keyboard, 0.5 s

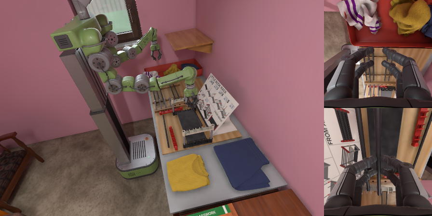R 119 746 862, 4 100 -3, -98 3 -17, 5, tips 18 -9 145, 18 12 145, -18 12 146, -18 -9 146. L -140 659 1539, 0 100 0, 99 0 17, 18, tips 18 17 147, 18 -17 146, -18 -17 146, -18 17 146. Base. Camera 952, -9 66 75, 99 13 0

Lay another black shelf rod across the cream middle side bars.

R> f7 s1 x5
